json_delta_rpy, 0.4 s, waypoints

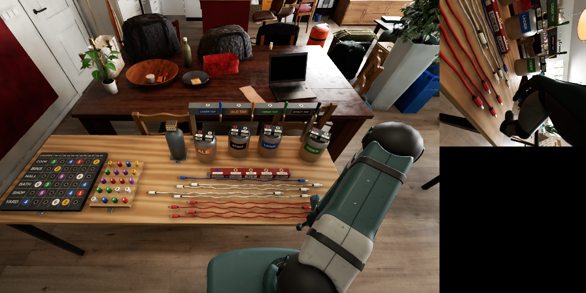R 366 -285 104, -2 -57 -82, 100 -9 4, 14, tips 17 26 106, 17 68 108, 6 44 74. Base. Camera 18 172 949, 65 -1 -76, -1 -100 0

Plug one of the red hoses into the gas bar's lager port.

{"arm": {"position": {"x": 0.3, "y": -0.8, "z": -58.5}, "rotation": {"roll": 0.5, "pitch": 0.0, "yaw": -0.5}, "thumb": {"thumb_x": -0.1, "thumb_y": 0.4, "thumb_z": 0.8}, "index": {"index_x": -0.4, "index_y": 0.1, "index_z": 0.3}, "middle": {"middle_x": -0.1, "middle_y": 0.0, "middle_z": 0.1}}}
